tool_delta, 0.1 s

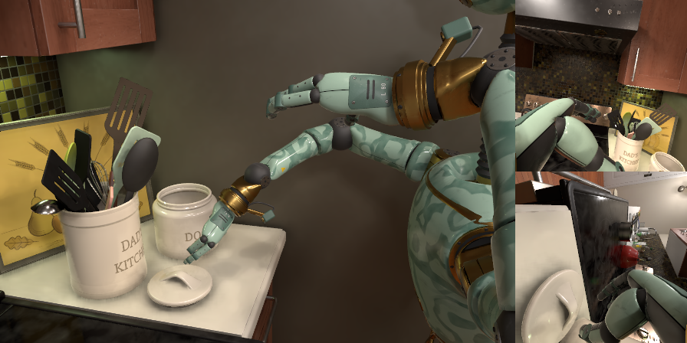R -133 453 730, -64 74 22, -28 4 -96, 27, tips 13 12 104, 13 67 105, 6 36 62. L 65 111 484, -31 50 81, 95 23 21, 81, tips 13 10 103, 18 -89 104, 3 -89 105. Camera 548, 0 36 93, 100 1 0

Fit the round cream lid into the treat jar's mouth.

R497501503501499510501t500500500i500500500m500500500 L500500500500500500500
